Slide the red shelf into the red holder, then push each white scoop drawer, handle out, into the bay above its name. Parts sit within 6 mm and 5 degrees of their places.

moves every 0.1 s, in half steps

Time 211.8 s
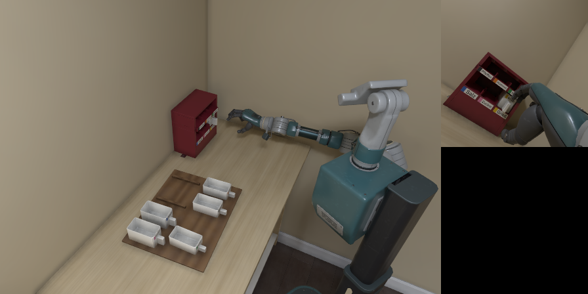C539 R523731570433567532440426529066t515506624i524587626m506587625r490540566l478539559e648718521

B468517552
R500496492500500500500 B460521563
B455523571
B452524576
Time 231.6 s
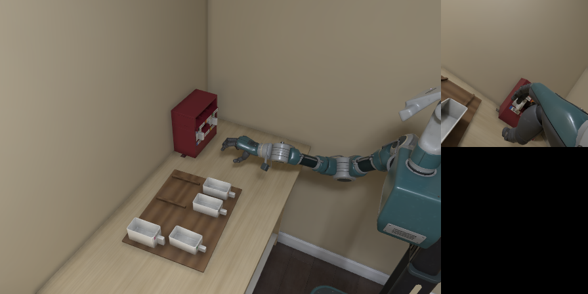C539 R518732515440575527432434531060t515510624i524584626m506584626r490540566l479539560e641741506

R526504386494496486500
R528504388493496485500e485514469
R525506391493494485500e481512471
R522510402494494486500e482512469
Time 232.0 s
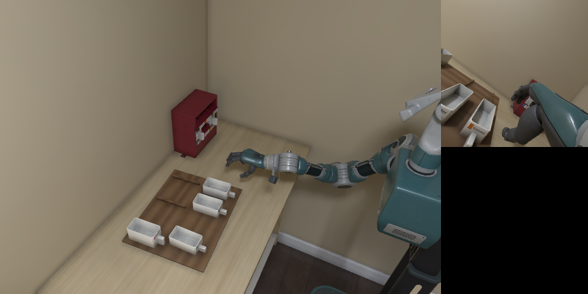C539 R523733492446582522425442531060t515510624i524584626m506584626r490540566l479539560e639744500

R518516418496496487500e487514468
R512522447497498492500
R507530473
R503522491
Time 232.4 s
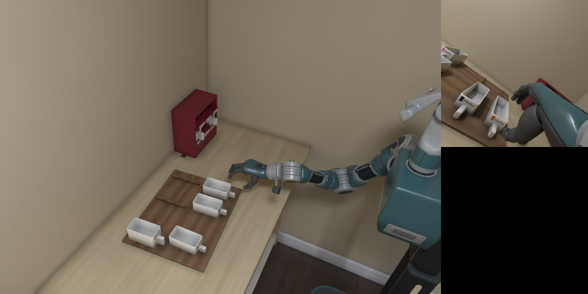C539 R525738483450585520422447532060t515510624i524584626m506584626r490540566l479539560e638747494

R501510496
hold
hold
hold
R493514502t500506500i500496500m500495500
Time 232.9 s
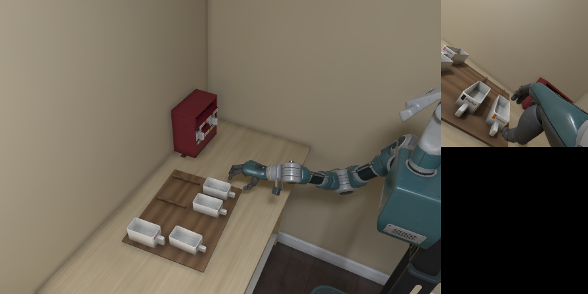C539 R525739483450585519422447531059t515510624i524584626m506584626r490540566l479539560e638748494

R485530505501500499500
R477546506i500495500m500495500
R476550508t500504500i500495500m500494500
R482552505t500504500i500495500m500494500
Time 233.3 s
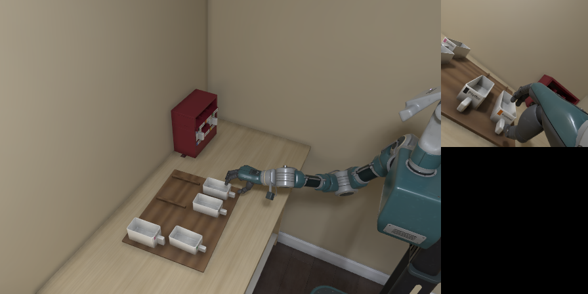C539 R521748485451585520421447531046t515516624i524578626m506577626r490540566l479539560e639748493

R490544502i500494500m500494500
R496538499t500504500i500494500m500494500
R499532499t500504500i500494500m500494500
R499518499t500504500i500494500m500494500
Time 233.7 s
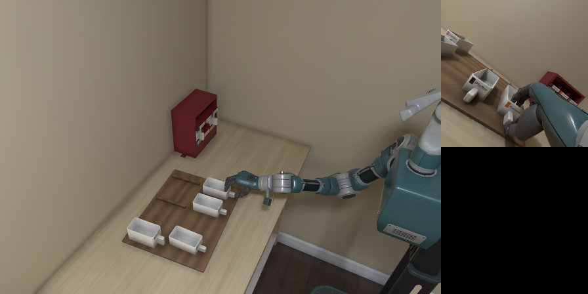C539 R520756485451585520421447531034t515520624i524570626m506570626r490540566l479539560e640750491

R500506497t500499500i500494500m501494500
Rt500504499i499497499m500497498
Rt501514497i499495498m500495497r500500498l500501498
Rt502523494i499493497m499492496r500500497l501500497
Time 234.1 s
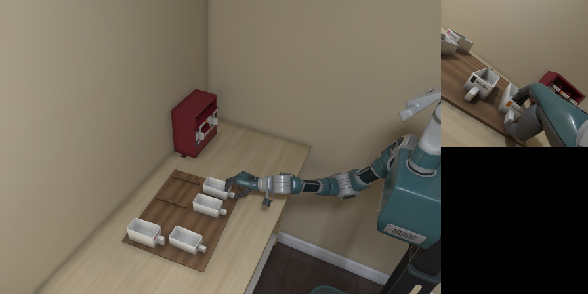C539 R520757485451585520421447531030t515522624i524567625m506567625r490540565l478539558e641750490

Rt502524494i499491498m500490497r500500497l501501497
Ri499490497m500489496r500500497l501501497
Ri499489497r500500497
Rm499488496r500500497l500500498
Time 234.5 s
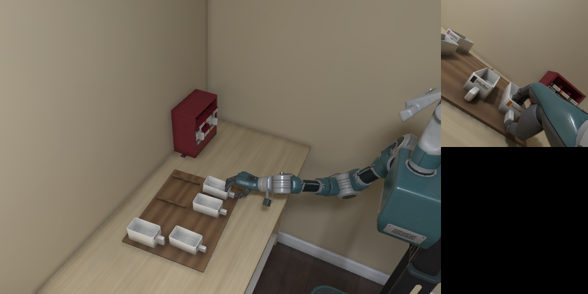C539 R520757485451585520421447531028t515523624i524567625m507567625r490540561l479540555e641750490

Rt502522494m499489496r500500497l500500498
hold
Rt502523494r500501497l500501498
hold
hold
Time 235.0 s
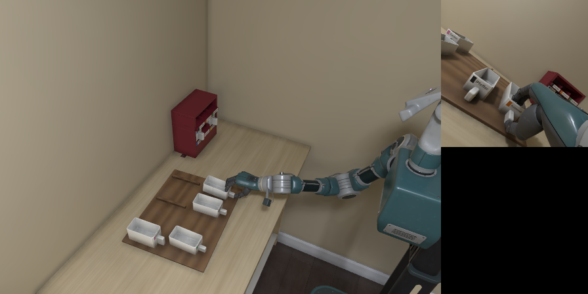C539 R520756485451585520421447531028t515523624i524566625m506566625r490541557l479541552e641750490

R501478499r499501499l500501499e493492513
R501456499
R501430499
R503418500i498490498r500502499
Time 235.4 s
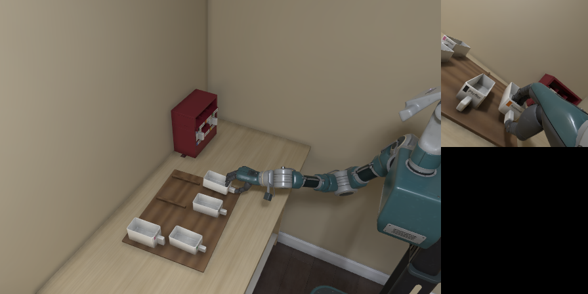C539 R520747485451585520421447531028t515523624i524566625m506566625r490542556l478542551e638748493

R506412517
R511422538501500501500
R518438568503502503500e507472554
R523452589501504504500e524472562
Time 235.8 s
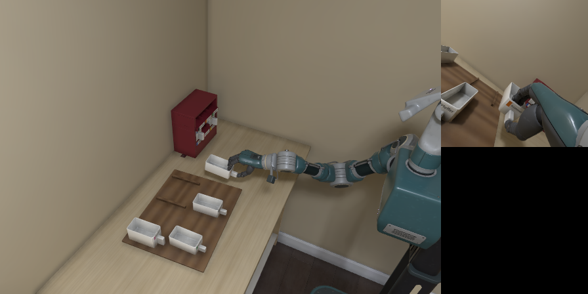C539 R522732495450584521422446532028t515523624i523566625m506566625r490543556l478542551e636743499

R526462603
R525462604500504503500
R526462603500506500500
R525464601501506499500
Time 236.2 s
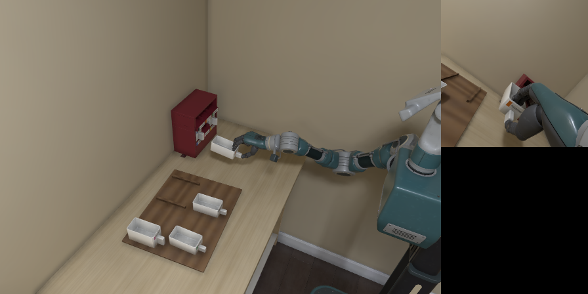C539 R527725517450584522423446535028t515523624i523567625m506566625r490543556l478542551e642737511

R525464604501504496500
R525462604498504493500
R525462604496504493500
R519462601496506493500
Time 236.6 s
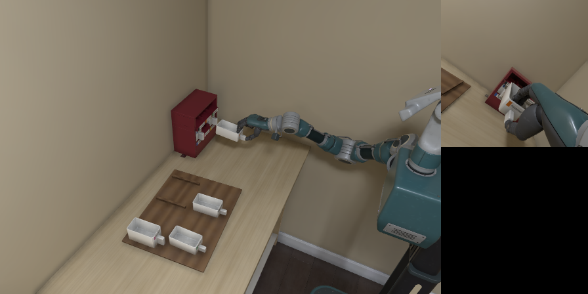C539 R533718539455587522422450538028t515523624i523566625m506566625r490543556l478542551e646728522

R499468593498504493500e494450535
R479474580500504494500
R464484554
R465492530
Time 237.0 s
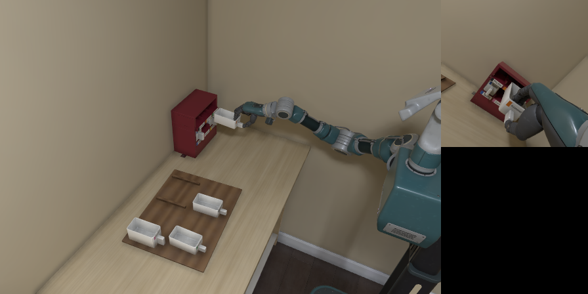C539 R528714554458588521421453540028t515523624i523567625m506566625r490543556l478542551e643720527

R478496509
R493496502
hold
hold
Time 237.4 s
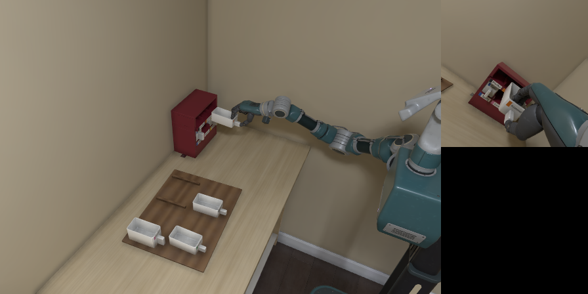C539 R526714555458588522421453540028t515523624i523567625m506566625r490543556l478542551e640719526

hold
R489498503499498501500
R479498510497494500500t501523493i500490497m500490497
R473498513
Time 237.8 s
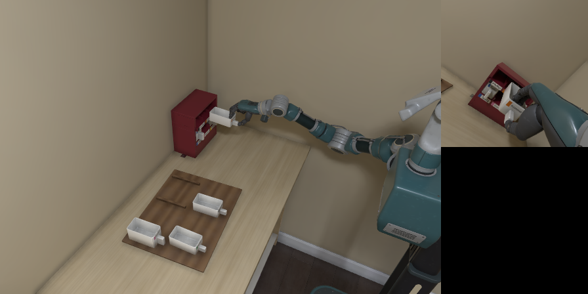C539 R524714557458589519420454539028t515523624i524566625m506566625r490543556l478542551e638718526

R476498510
R480498506499500501500
R483500506
R483502506500500500500
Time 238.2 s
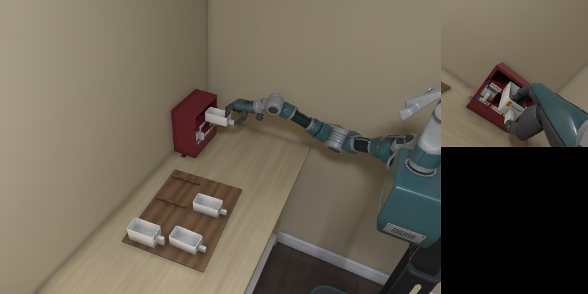C539 R519715559458589518420454539028t514524624i525566625m507567626r490543556l478542551e634716525

R482500507
R480498509500500497500
R478496509
R468494513
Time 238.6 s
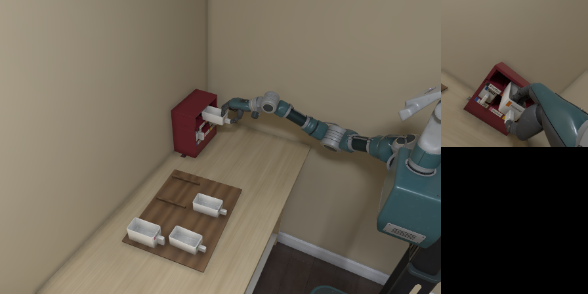C539 R515715562459590518419456539027t514524624i525566625m507566625r490543556l478542551e629714525

R458496518500500500500
R452494521
R452494521500500500500t503522494
R457494519500500500500
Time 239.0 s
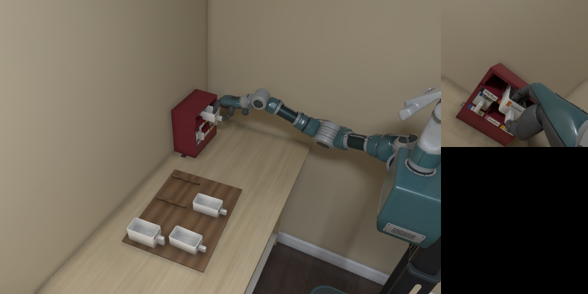C539 R505714566460590517419456539027t514524624i525566625m507566626r490543556l478542551e620707522

R464496515
R479496507
hold
hold
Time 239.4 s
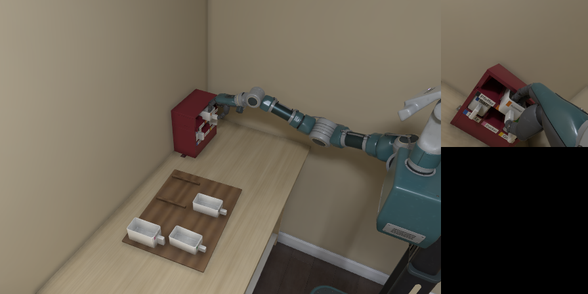C539 R501714568460590517419457539027t515524624i525566625m507566626r490543556l478542551e614702520

hold
hold
R501498496501500499500t502512497i499495499m499495498
Rt501500500i500499500m500499500
R501498496500500500500t500499500i500501500m500501500
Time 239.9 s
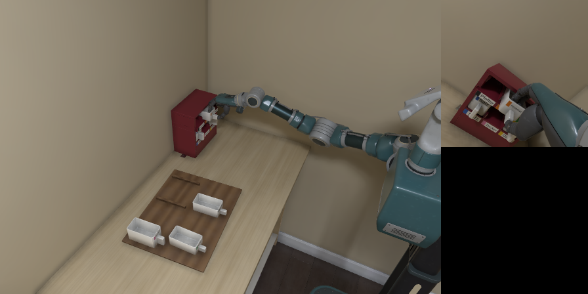C539 R501714568461590518419457539029t515523624i524567625m506566626r490543556l478542551e614702520

Rt500499500i500502500m500502500
Rt500499500i500502500m500502500
Rt500498500i500503500m500503500
Rt500496500i500505500m500506500r500498504l501498502
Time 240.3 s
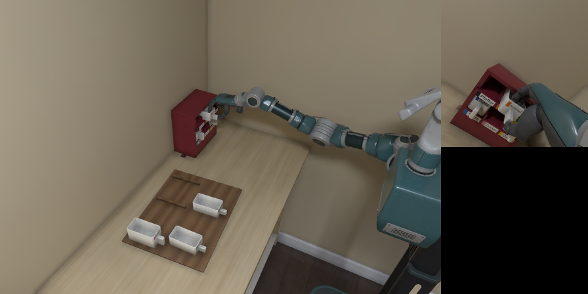C539 R501714568460590517419457539034t515520624i525569625m506569626r490543556l478542551e614702520

Rt500498500r500499503l500499503
Ri499503500r500498507l500498505
Rt500501500m500501499r500500504
Rr500500504l500500503
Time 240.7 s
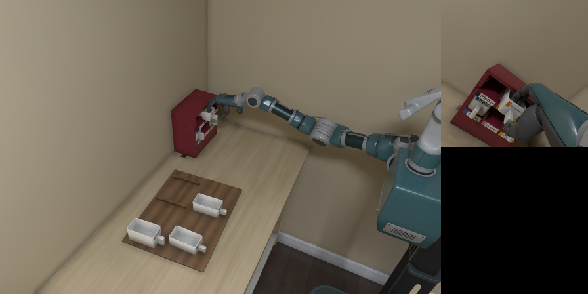C539 R501714568460590517419457539041t515518624i524574625m506574626r490541562l478540556e614702520

Rr500500502l501500502
Rr500500502
Rl500500501
R503488494r500499501l500500501
R507470490r500499501
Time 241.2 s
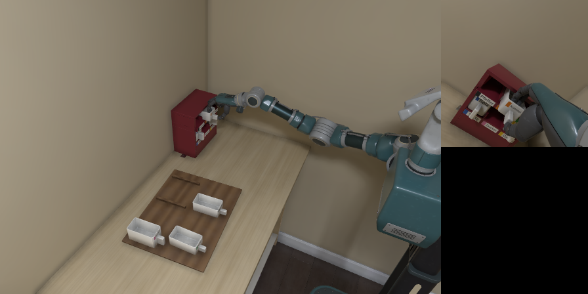C539 R501713568460590517419457539040t515519624i524574625m506574625r490541565l478540559e614702520

R512464487501500504500r500499501
R521474484506502511500l501499501
R531494480510502518500
R541504475515502525500
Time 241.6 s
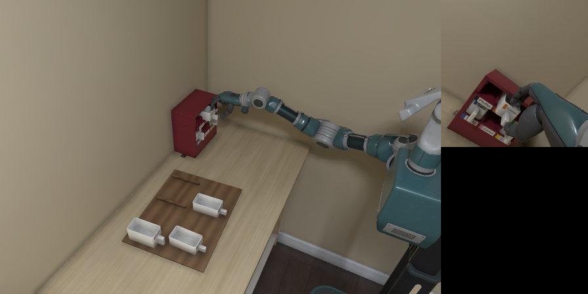C539 R505709565453585522424448538040t515519624i524574625m506574625r490540566l479539560e619707522

R545510474516502529500
R542514474515502528500
R531524480510502524500e549556489
R517542486507502515500
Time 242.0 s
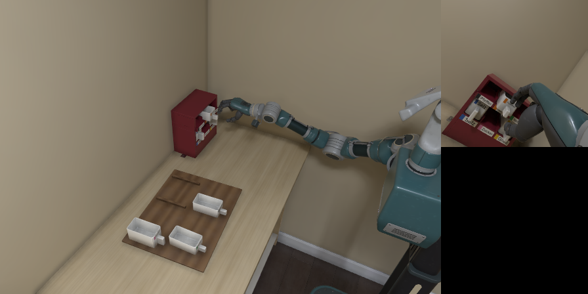C539 R512713562439573531435432533040t515519624i524574625m506574625r490540566l479539560e632722521

R503554494504500507500
R492554500
R479538510501500501500
R466518515
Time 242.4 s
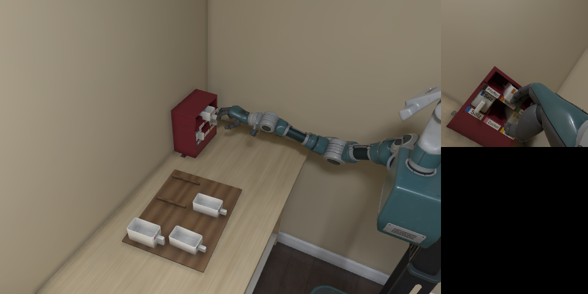C539 R509722563437571532437430532040t515519624i524574625m506574625r490540566l479539560e633726518

R461502518
R462498516
R473498510
hold
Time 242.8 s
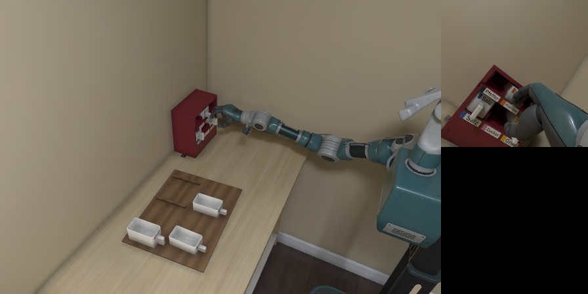C539 R503722567437571532437430532040t515519624i524574625m506574625r490540566l479539560e626721517

R497498497
Rm500501501
hold
R504498496t500497500i500503500m500504501
R520500488t500492500i500509500m500511500
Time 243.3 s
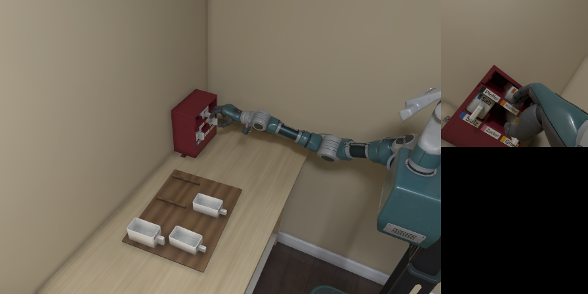C539 R503722566437571532437430532041t515519624i524575625m506574625r490540566l479539560e625721517

R538500478500500503500t500491500i500510500m500514500
R562500465503500506500m500508500
R573498453504500507500m500501500
R565502435503500506500
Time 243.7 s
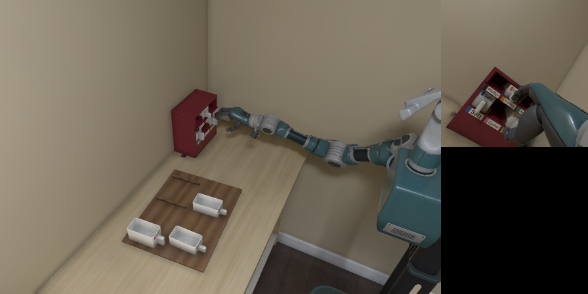C539 R513723561435569533439427531060t515510624i524584625m506586626r490540566l479539560e636730516

R545504416500498503500
R522510396
R506510387500496497500
R498512384499496496500e496536449
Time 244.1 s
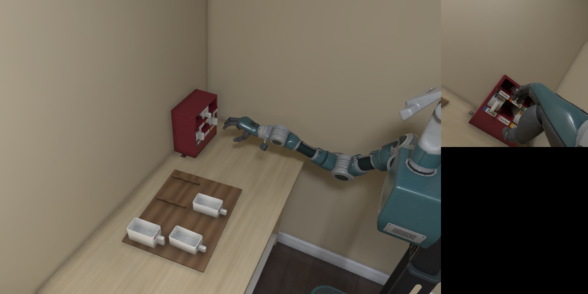C539 R519724542434568532439427530060t515510624i524584625m506585626r490540566l479539560e641741506

R496512385499496496500e492532448
R498512384499498496500e489532442
R498512384497498494500
R498512384497496494500
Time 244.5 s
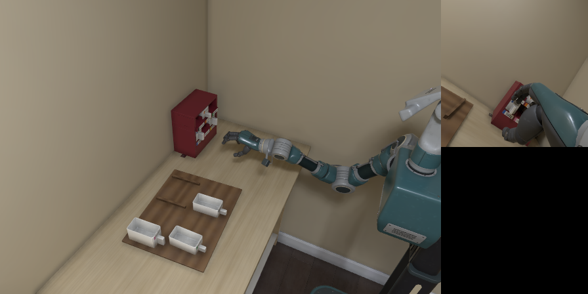C539 R518727519436571530436429530060t515510624i524584625m506585626r490540566l479539560e639747495

R496512385496496493500e487510471
R498512384496496490500e484496496
R496510385496496487500e477488506
R495512384496496487500e469482509
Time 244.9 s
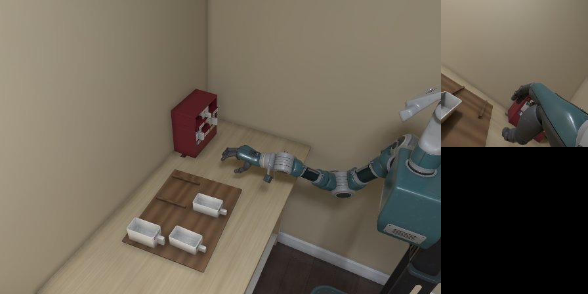C539 R517730495440575526431434530060t515510624i524584625m506585626r490540566l479539560e635748490

R495512384494496486500e461474515
R496512385494496486500e452468518
R497512388494496486500e448472500
R498514398494496486500e456488474
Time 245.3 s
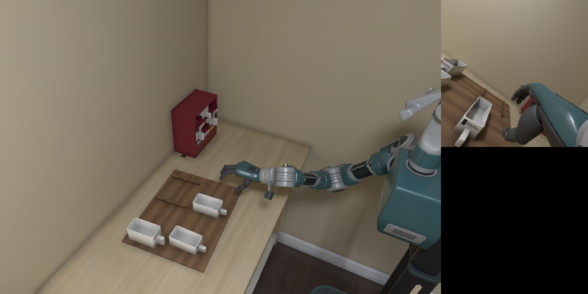C539 R516732473446581522425442531060t515510624i524584625m506585626r490540566l479539560e626743492

R498518415494496489500e468500458
R499526443e487506468
R499532472499500496500
R501524490
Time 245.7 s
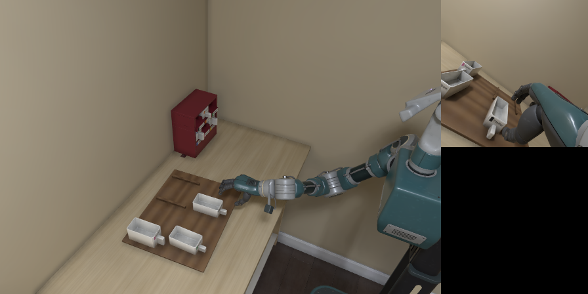C539 R516738460451585519421447531060t515510624i524584625m506585626r490540566l479539560e623743486

hold
hold
hold
R493514502t500506500i500495500m500495500
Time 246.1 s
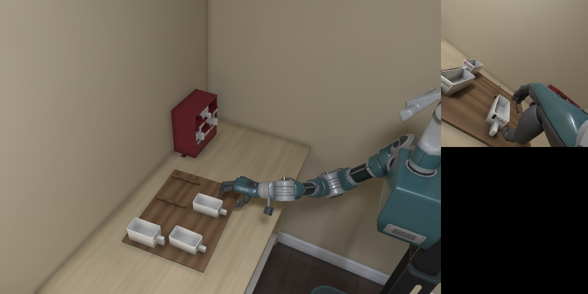C539 R516739460451585519421447532060t515510624i524584625m506584626r490540566l479539560e623744485

R485532505501498501500
R479548507i500495500m500495500
R479552507t500504500i500495500m500495500
R485550505501500501500t500504500i500495500m500495500
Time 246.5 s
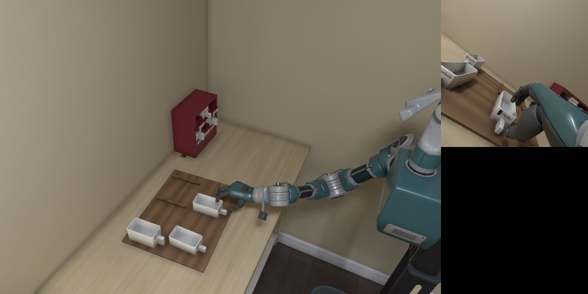C539 R512748462451585519421447531046t515516624i524577625m506577626r490540566l479539560e625745485

R492544500i500495500m500494500
R496538499t500504500i500495500m500494500
R499530499t500504500i500495500m500494500e503502500
R499518499t500504500i500495500m500494500
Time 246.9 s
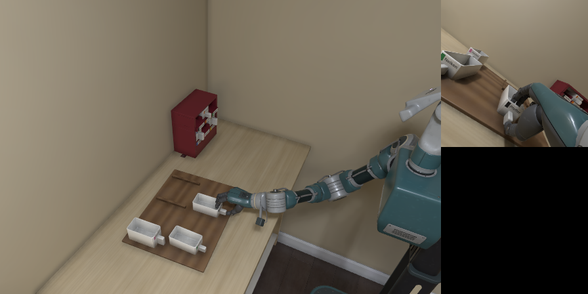C539 R511756462450584520421446530035t515521624i524571626m506570626r490540566l479539560e626746484

Rt500498500i500495500m500494500
Rt500501500i500499500m500499500
Rt501510498i500497499m500497498r500500499l500501499
Rt501520496i499494498m500493497r500500497l500500497
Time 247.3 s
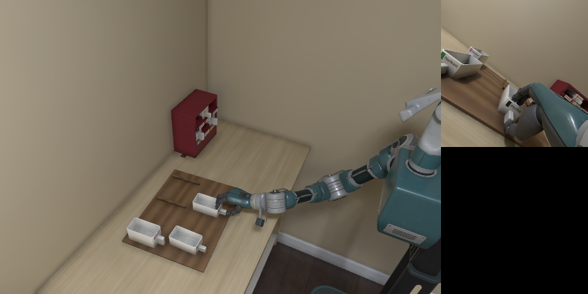C539 R511756462450584520421447530032t515522624i524569625m506568625r490540565l479539559e626746484

Rt502524494i499490497m499489496l501500497
Rr500500497l501500497
Rt502522494i499488498m499488496r500500497l501501497
hold
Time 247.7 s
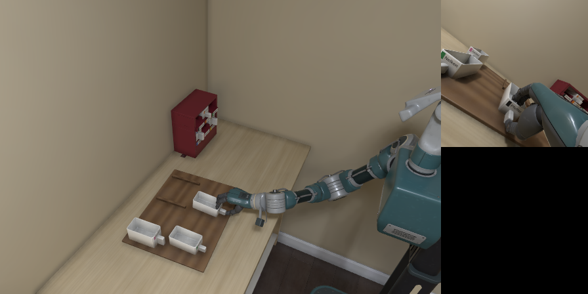C539 R511756462450585520421447530028t515524624i524567625m506567625r490540561l479540555e626746484

Rr500500497l500500498
Rm500489496l500500498
Ri498490497r500501497l500500498
hold
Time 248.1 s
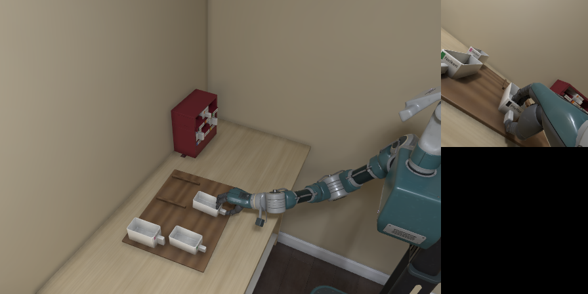C539 R511756462450585520421447530028t515524624i523567625m506566625r490540558l479540553e626746484

hold
R503480497i499490497r499501499l500501499
R503460497
R503432497
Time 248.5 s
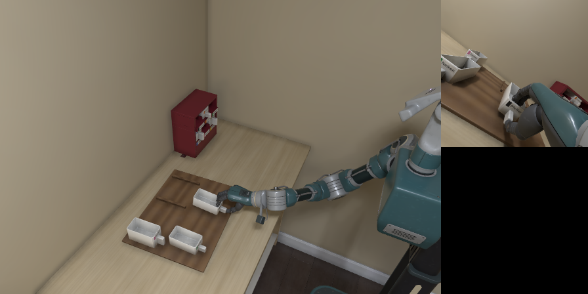C539 R511751462450585520421447530028t515524624i523567625m506566625r490541557l479541552e625746485

R503420500t501523493m500490496r500501499l500501499
R504414513e475476517
R509422531501502501500e484476531
R515440562501504504500e504482545
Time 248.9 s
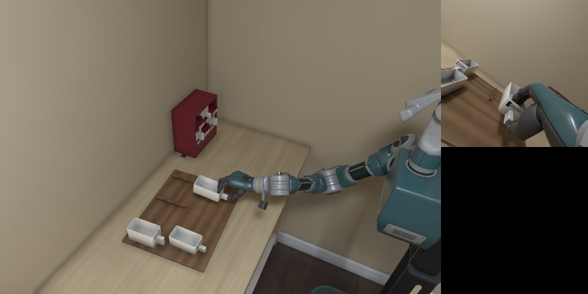C539 R512735467450584520422446531028t515524624i523567625m507566625r490542556l478542551e621741488

R521458584501504504500e524488556
R526466600501504504500e534486563
R525466601503504506500e537484563
R525468601501504504500e536480560
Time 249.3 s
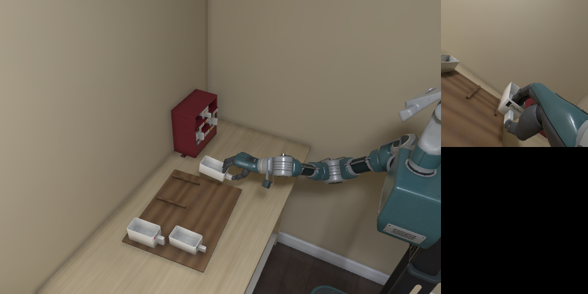C539 R516728487448582523424443533028t515524624i523567625m507566625r490542556l478542551e627739500

R523468600501504501500e535476559
R522468601501504499500e532472559
R522466601500504497500e528468557
R522466601497504494500e527462556
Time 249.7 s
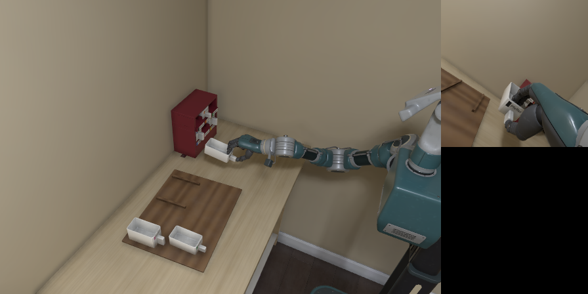C539 R521722508450583523424445535028t515524624i523567625m507566625r490542556l478542551e634733512

R522466601497504492500
R522466601497504492500
R516468599497504492500
R497472589497504492500
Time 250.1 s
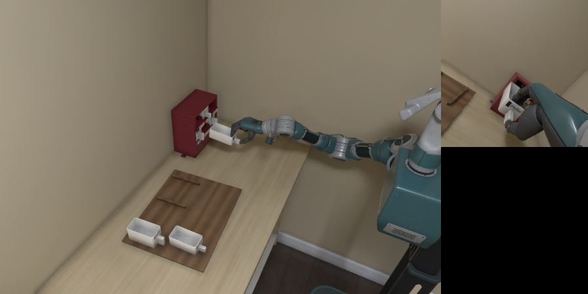C539 R525716529456587522422451539028t515524624i523567625m507566625r490542556l478542551e638725521

R477480575
R464486552500502497500
R464494529
R478496509
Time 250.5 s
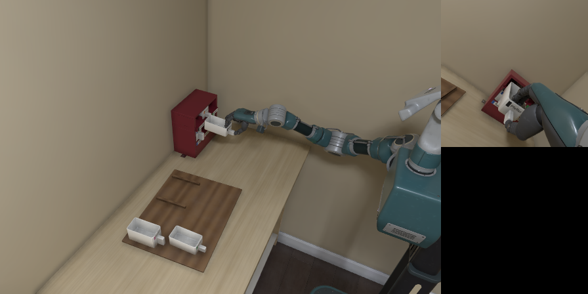C539 R518714540458588522421453540028t515524624i523567625m507566625r490542556l478542551e633719523

hold
R503496497
hold
hold
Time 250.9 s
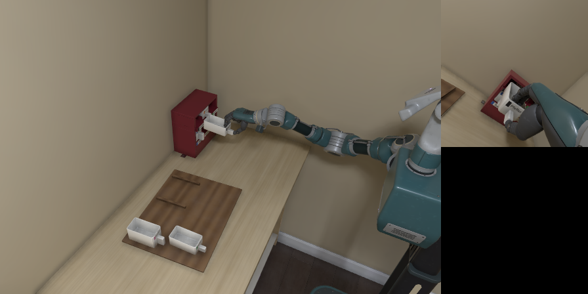C539 R518714540458588522421453540028t515524624i523567625m507566625r490542556l478542551e633719523

R490498504497500500500
R479496513494500500500
R476494516494498500500
R479496513
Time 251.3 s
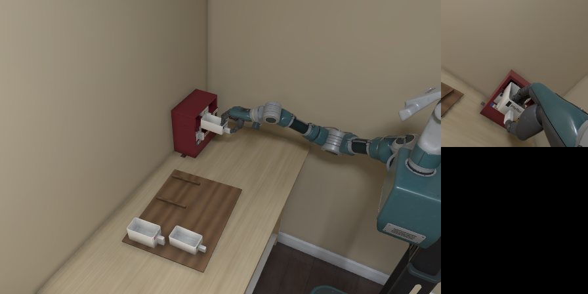C539 R514714542458589518421454541028t515524624i523567625m507566625r490542556l478542551e630717523

R482498507500500500500
R482500505
R483500506500500500500t503523493r500501500
R485502507
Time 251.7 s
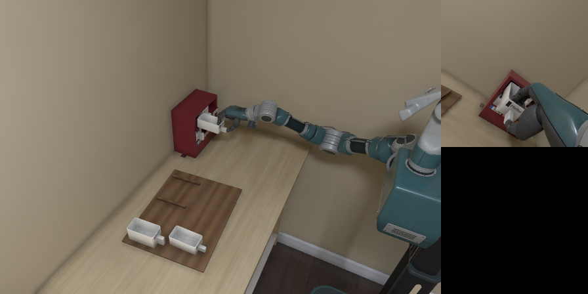C539 R511714545459589518421455541028t515524624i523567625m507566625r490543556l478542551e627716522

R480498509499500499500
R475496509
R466494512
R459496516501500499500
